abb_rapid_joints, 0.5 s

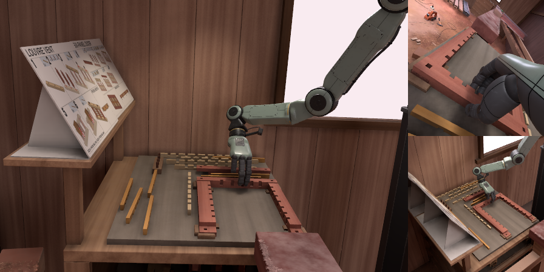R joints 35 23 56 37 -103 -123, 498 -148 50, 2 11 -99, 3 99 11, 29, tips 20 32 148, 31 80 149, 8 80 149, -13 52 67. Torso joints 791. Base. Camera 764 1267 592, -8 -96 -26, -100 7 5
MoveAbsJ [34.5,23.2,55.7,36.6,-102.6,-122.6], vmax, fine, tool0;
g_MoveTo 29.0;
Set_thumb [20.0,31.5,148.3];
Set_index [30.7,79.5,149.4];
Set_middle [8.2,79.7,149.3];
Set_ring [-13.4,51.6,67.3];
Set_torso [790.5];
Set_base [0.0,0.0,0.0];

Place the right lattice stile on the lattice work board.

MoveAbsJ [34.5,23.3,55.0,36.6,-102.0,-123.0], vmax, fine, tool0;
g_MoveTo 29.3;
Set_thumb [20.0,30.4,148.3];
Set_index [30.8,80.6,149.4];
Set_middle [8.5,80.4,149.5];
Set_ring [-13.3,50.7,67.9];
Set_base [0.1,0.0,0.0];
